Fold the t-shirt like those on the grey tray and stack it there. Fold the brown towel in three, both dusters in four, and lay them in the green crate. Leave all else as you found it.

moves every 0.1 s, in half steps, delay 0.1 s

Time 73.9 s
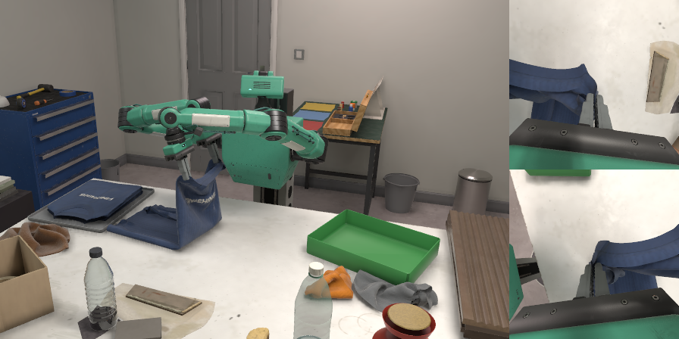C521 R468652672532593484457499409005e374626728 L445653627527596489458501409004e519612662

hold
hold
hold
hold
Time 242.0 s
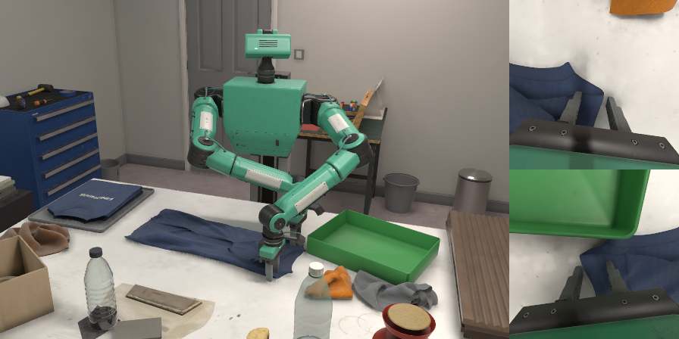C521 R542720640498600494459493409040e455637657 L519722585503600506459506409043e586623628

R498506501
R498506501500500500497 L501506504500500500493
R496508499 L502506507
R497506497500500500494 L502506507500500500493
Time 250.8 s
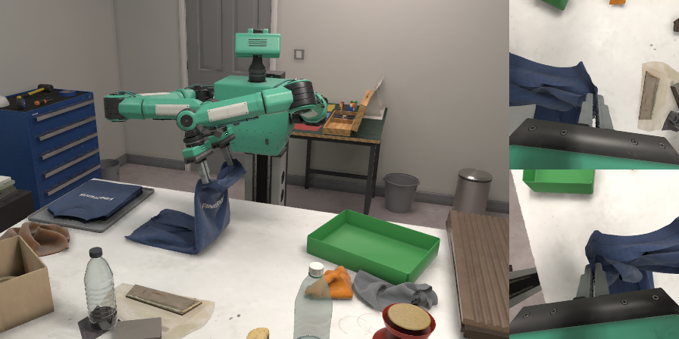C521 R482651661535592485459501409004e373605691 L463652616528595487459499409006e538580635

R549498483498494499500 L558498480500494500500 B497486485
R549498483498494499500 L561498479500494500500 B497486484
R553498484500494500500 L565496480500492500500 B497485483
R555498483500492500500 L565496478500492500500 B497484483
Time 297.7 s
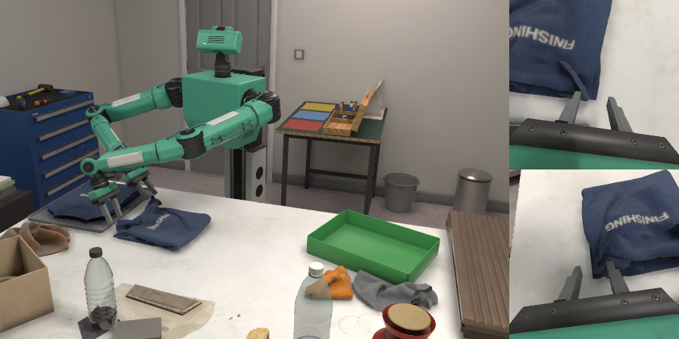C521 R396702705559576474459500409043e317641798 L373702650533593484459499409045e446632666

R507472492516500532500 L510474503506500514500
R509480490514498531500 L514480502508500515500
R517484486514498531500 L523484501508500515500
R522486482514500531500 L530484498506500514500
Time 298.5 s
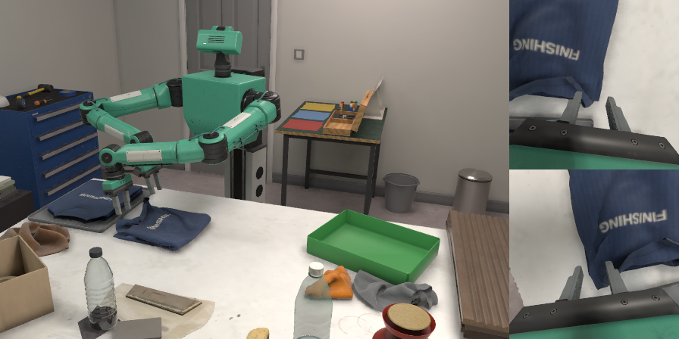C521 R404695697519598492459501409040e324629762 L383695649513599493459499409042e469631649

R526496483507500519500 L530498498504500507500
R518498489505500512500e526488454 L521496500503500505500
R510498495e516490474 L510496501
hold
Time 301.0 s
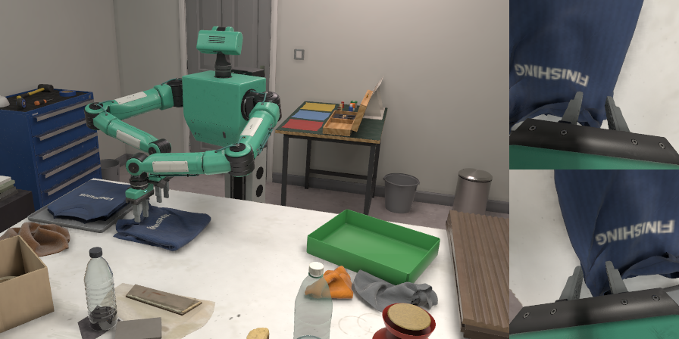C521 R410703692500600501459501409040e336629744 L398706651499600499459499409039e490640642

R492530506503500505500 L503532509503500505500
R490522505501500504500 L502522507501500504500
R488512507501500504500 L498512508501500504500
R485506508 L491504510501500504500
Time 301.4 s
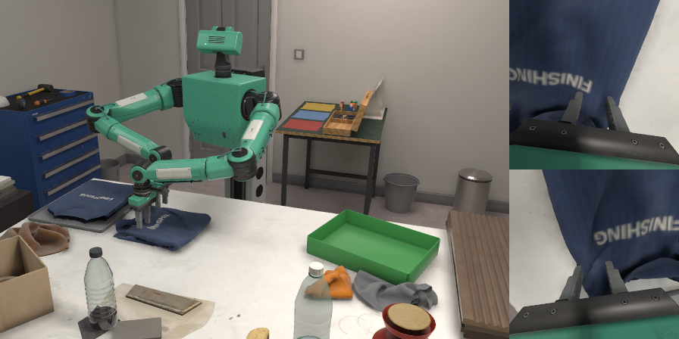C521 R407709692496600503459501409040e336631744 L398712653496600501459499409039e492643643

R485502508501500502500 L480500511501500504500
R483502509501500504500 L471500514501500502500
R480502511501500504500 L466500515501500502500
R480500511501500502500 L466500517501500504500
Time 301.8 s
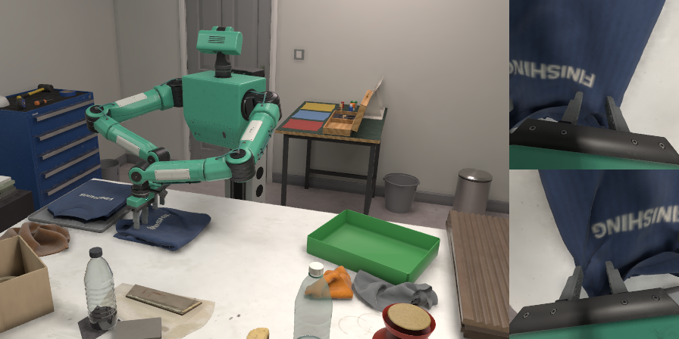C521 R403710694493600504459500409040e334630746 L392713655493600502459499409039e488644644

R480500511501500502500 L468500517501500504500
R480500513501500504500 L468500516501500502500
R480500513501500504500 L471500514501500504500
R480500513503500505500 L471500514503500505500
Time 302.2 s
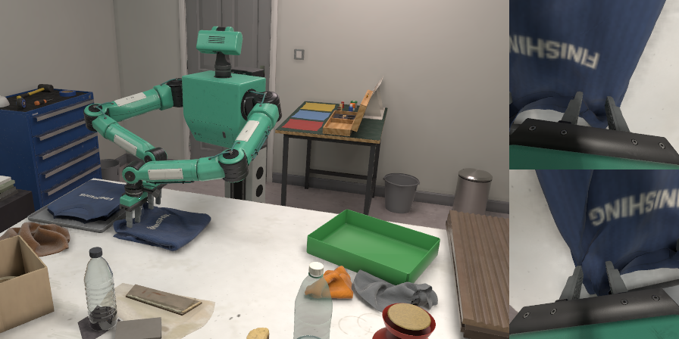C521 R399711696491599504459500409040e332629748 L385713658491600503459499409039e482645647

R478500512 L473500513503500505500
R478498512501500502500 L473500513
R478498512501500504500 L471500512501500504500
R476500511503500505500 L471498514501500504500
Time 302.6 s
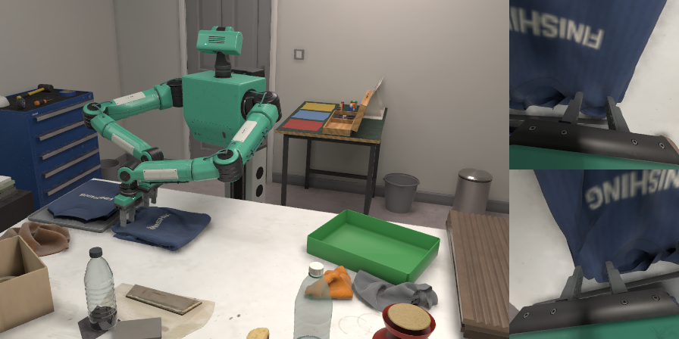C521 R393711699488599506459500409040e330628751 L378714661487599505459499409039e477646649

R476500511503500505500 L473500513501500504500
R478500512 L473500513503500505500
R477500514501500504500 L471500514503500505500
R473500513503500505500 L469498514503500505500
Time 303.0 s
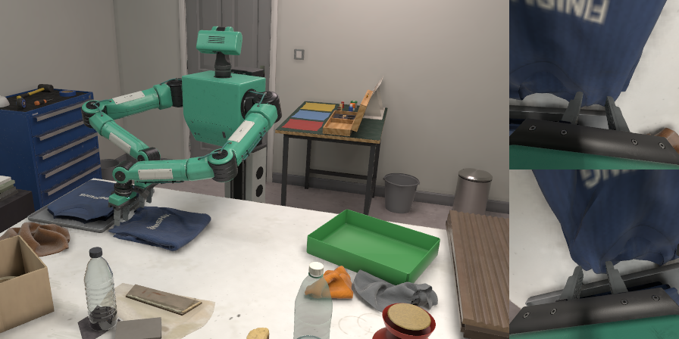C521 R388711701485599507459500409040e328627754 L372714663484599506459499409039e472647652

R473502513503500505500 L469500514503500505500
R473504513502500507500 L471500512500500506500
R478502512502500507500 L473500513500500506500
R482500511503500505500e497490503 L478498510503500505500
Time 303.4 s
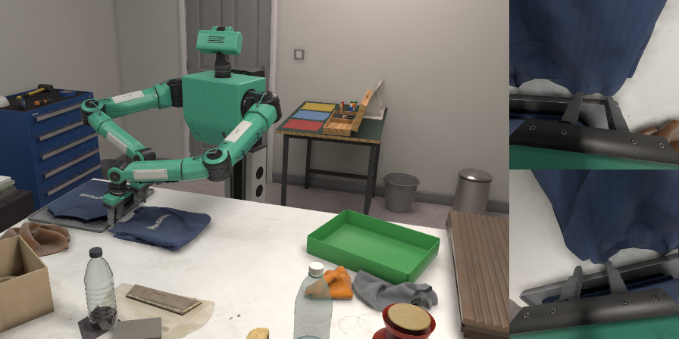C521 R382712704481598509459500409040e326627757 L365715666481598508459499409039e468648655

R489494509 L486492506503500505500
R493486508501500502500 L491482502
R497474510 L492470498
R500466508 L493460496
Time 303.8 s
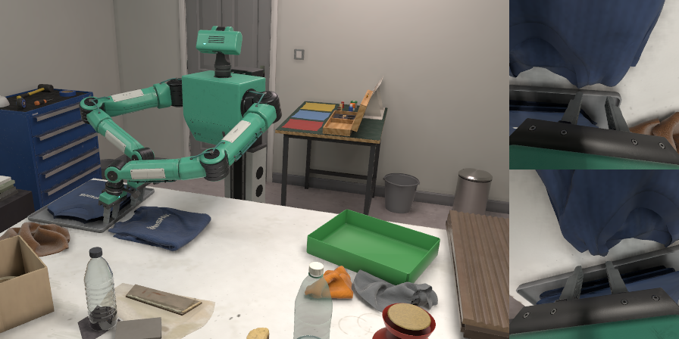C521 R379711706479597510459501409040e325624759 L362713667478597509459499409039e466647656

R504464507499500498500 L498460491499500498500
R512466508498500493503 L502464486496500493503
R520470504497500491500 L508468480495500490500
R529472502495500490500 L516470474495500488500
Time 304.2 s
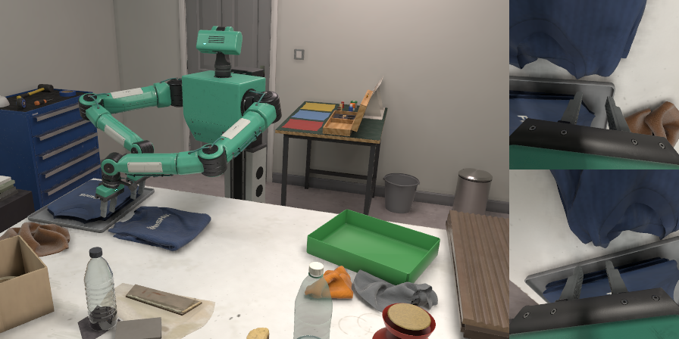C521 R380703707482598509459501409043e323621761 L361704664482598507459499409042e464642655

R535474500495500490500 L522472469497500491500
R538476499495500490500 L522476467497500491500
R532482497496500493500 L521482473496500493500
R523488499499500496500 L516486482497500495503
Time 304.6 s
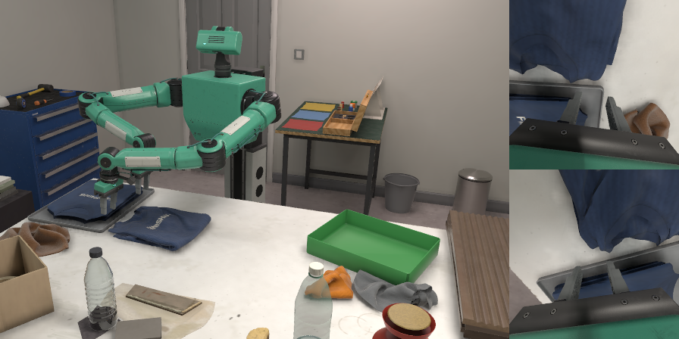C521 R387698707490599505459500409043e323620762 L365699657489599504459499409042e464637653

R513492500 L509492490
hold
hold
hold
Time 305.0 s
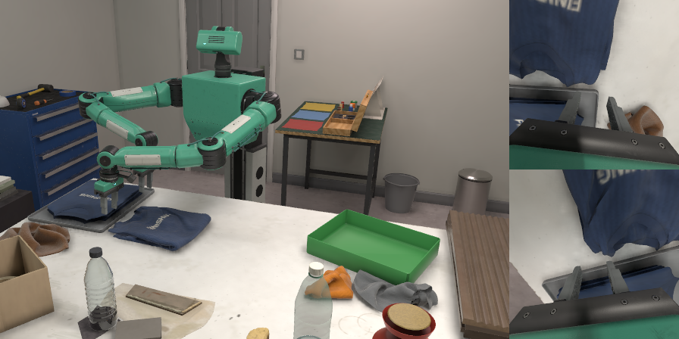C521 R389697707491599505459501409043e324620761 L366698655491600503459499409045e464636653

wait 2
R513506500496500499503 L512504495501500496500
R526512497490500497504 L522512488504500493503
R533520493489500497500 L530520482505500489500
R536526492484500497500 L535526479508500488504
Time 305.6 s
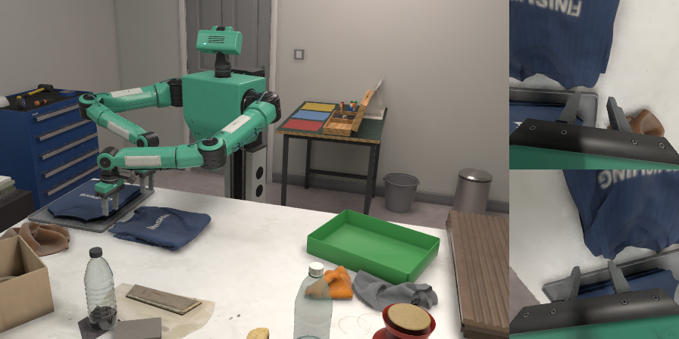C521 R392699706492600500459497409047e324623760 L369700653495600505459503409048e465637653

R531532493484500497500 L532532483508500486500
R525534495485498495500 L524534489508500488500
R518538497489498497500 L514536494505502491500
R511538499e506522495 L511538497
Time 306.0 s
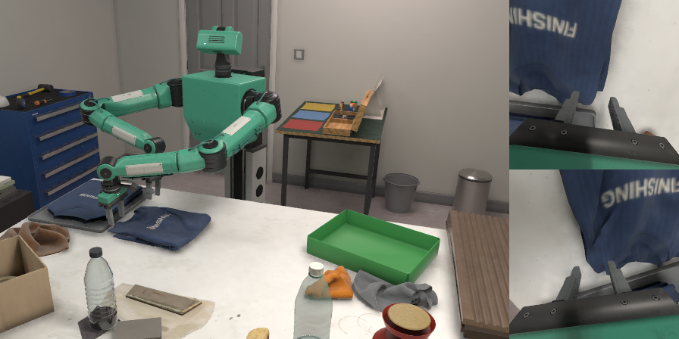C521 R398708704495599488460488409047e325629759 L375709650505599512460513409051e464640654

R507538498498500499500e509518492 L508538500501500498500
R504534495 L508536502
R503528497 L505526504
R502520501 L503518503
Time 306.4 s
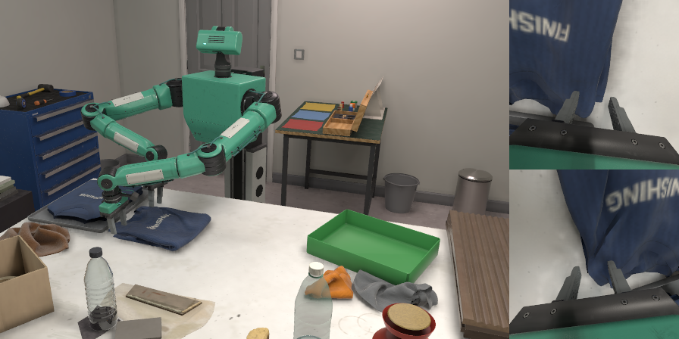C521 R399715703496599488460487409047e327633758 L376716650506599512460513409051e464644656

R502508501 L501508502
hold
hold
hold
hold
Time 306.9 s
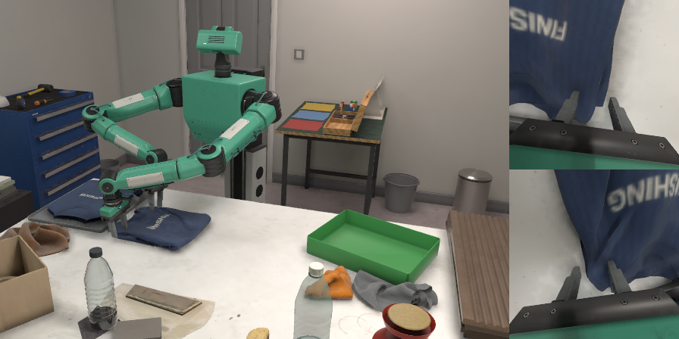C521 R399717703496599488460487409047e327634758 L376718650506599512460513409051e463645656

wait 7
R502500501
R502504501 L504502501
R502506501 L503506503
R500506500 L503508503
R500506500 L503506503
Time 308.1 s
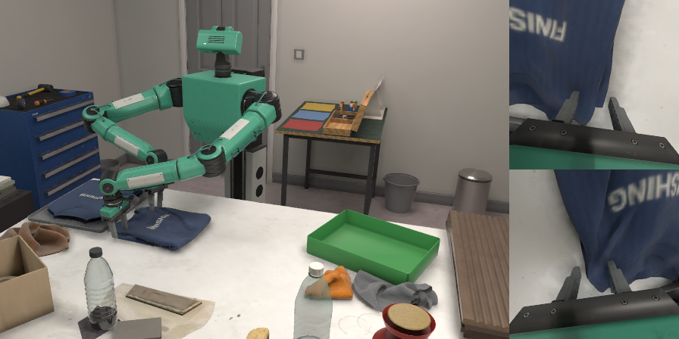C521 R399718703496599488460487409047e327635758 L376719650506599512460513409051e463645656

R502506501 L504506501
R502506501 L502508501
R500506500 L501508502
R500506500 L503506503
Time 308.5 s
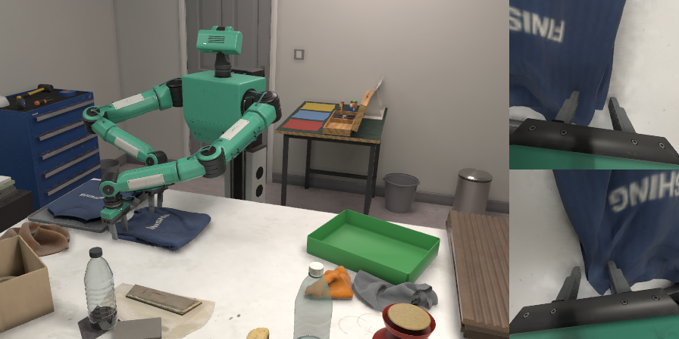C521 R399719703496599488460487409047e328636758 L376721650506599512460513409051e463646657

R502506501 L503508503
R502506501
R500506500
hold
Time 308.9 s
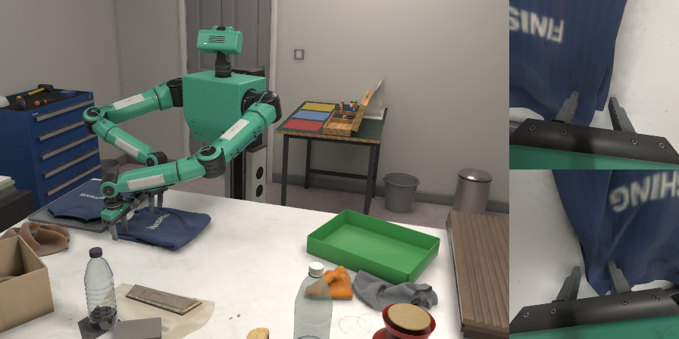C521 R399720703495599487460486409046e328636758 L376721650506599512460513409051e463646657

L503508503
R500506500502500501497 L503508503500500500496
R501506498
R499506498502500501495 L505506506498500499494
R499506498 L505506506
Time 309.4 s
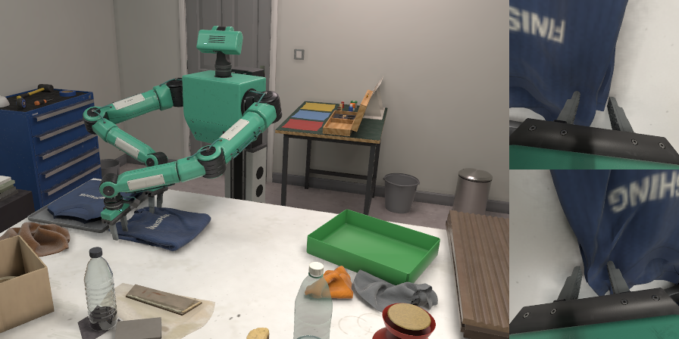C521 R399720702495599487460486410039e328636758 L376721651506599512460513409042e463646657

R501506498502500499494 L505506506499500502494
R499506498 L506508508
R498506499502500501495 L507508506500500500495
R499506498 L505506506
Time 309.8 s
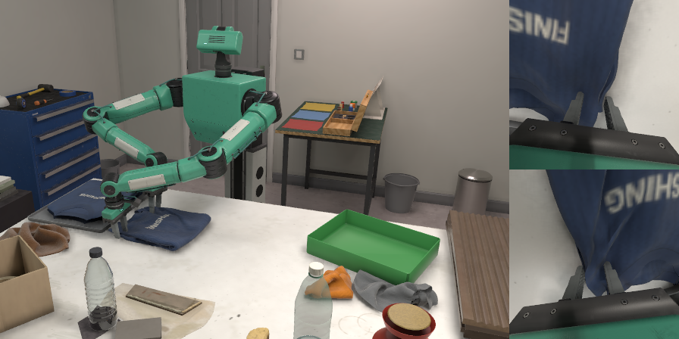C521 R399720701495599487460486410029e328636758 L377721652506599512460514410031e464647657

R499506498502500499495 L505508506498500499494
R499506498 L507508506
R499506498500500500494 L505506506498500499495
R499506498 L504508507
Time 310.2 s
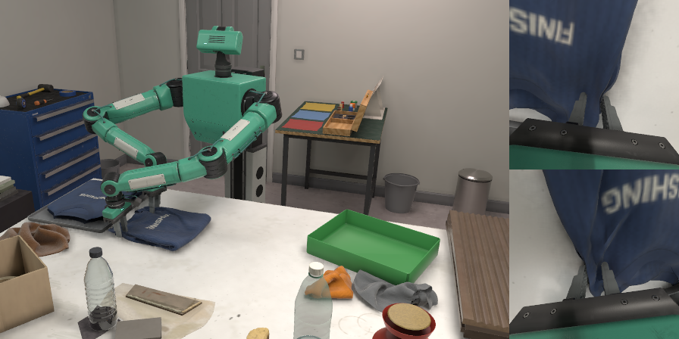C521 R398720701495599487460486409020e328636757 L377721653506599512460513409021e464647656

R499508498502500501494 L505508506499500502494
R499506498 L507506506
R499506498502502499495 L507508506500500500493
L506508508
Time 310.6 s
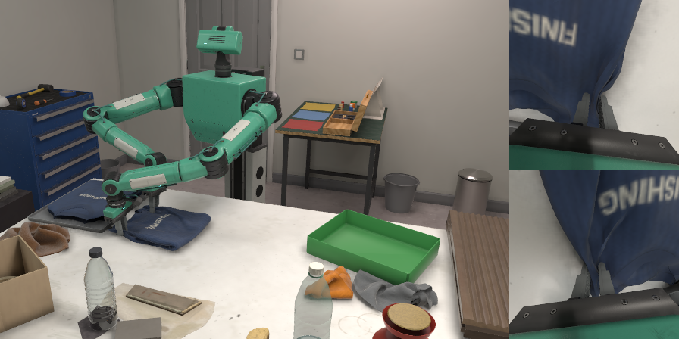C521 R398720700495599487460486410013e328636757 L378721654506599512460513410012e465647656

R499506498500500500495 L506508508500500500495
R497506497 L507508506
R497506497 L507508504
R497506495 L507508506
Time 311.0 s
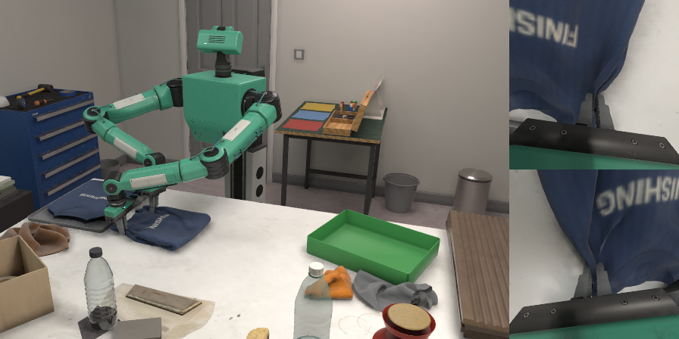C521 R398720699495599487460486410009e328635757 L378721655505599512459513410008e466647655

L507508506
R499506498 L505508506
hold
hold
hold
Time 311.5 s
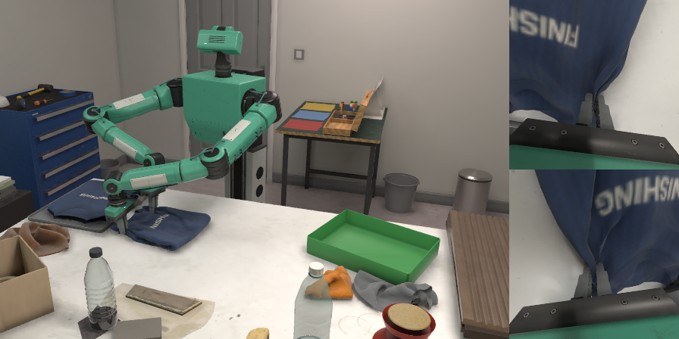C521 R397720699495599487460486410009e328635757 L378721655506599512459513410008e466647655

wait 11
R500504500 L503506503
R500496500502500499500 L503498503498500499500
R500484500503500497500 L504486501494500498500
R500472500502500492500 L504474501493500496500
R504462501502500492500 L503462503493500496500
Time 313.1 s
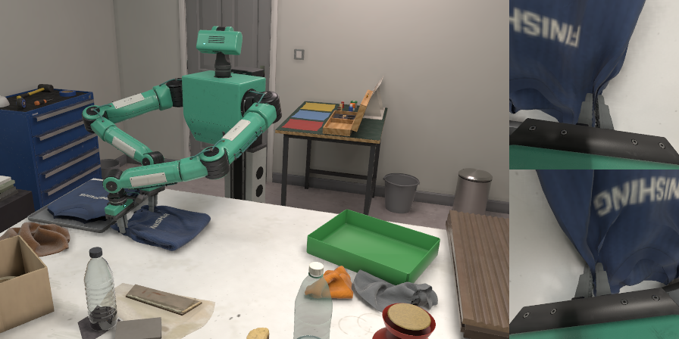C521 R397716698498599489459489409007e327634758 L379718655507599509460511409007e466645655

R508458500502500492500 L504456501492500498500
R509458498503500490500 L509456498493500496500
R512460495503498490500 L513458498491500495500
R514460494500498492500 L516460496491502495500
